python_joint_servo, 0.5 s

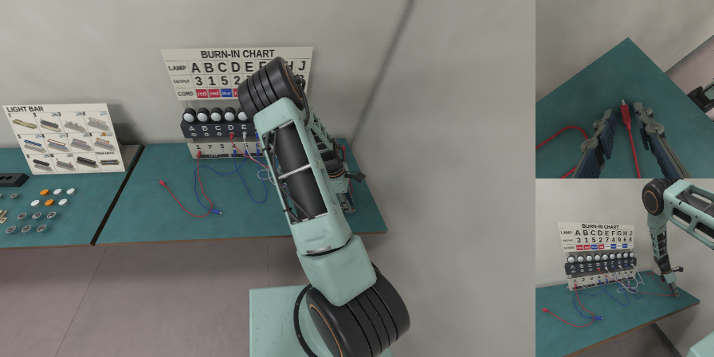R joints -23 55 -43 113 11 31 97, 406 -217 33, -21 -46 -86, -91 42 0, 30. Torso joints 356. Camera -3 130 708, 64 -4 -77, -6 -100 0
arm.servo_j([-0.407, 0.968, -0.755, 1.966, 0.184, 0.545, 1.700])
arm.gripper.move(0.030)
torso.move(0.356)

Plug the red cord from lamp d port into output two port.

arm.servo_j([-0.398, 0.986, -0.744, 1.960, 0.192, 0.531, 1.701])
